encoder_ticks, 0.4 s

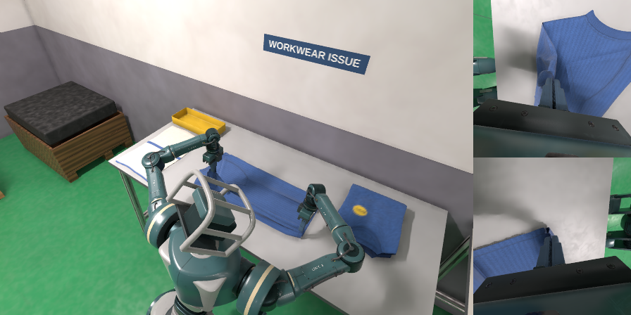R joints 100 38 -98 87 -69 98 -41, 460 -192 868, -28 2 -96, -96 0 28, 3. L joints 107 57 -91 91 -79 106 -53, 466 326 948, -5 1 -100, 100 1 -5, 2. Torso joints 255. Base. Camera -302 -367 1923, 61 44 -66, 58 -81 0
3188,2483,928,3034,1266,3168,1577,3,3267,2695,1013,3087,1153,3250,1440,2,255,0,0,2048

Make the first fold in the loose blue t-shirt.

3162,2425,921,2910,1288,3215,1518,0,3226,2606,1001,2926,1125,3229,1362,0,255,0,0,2048
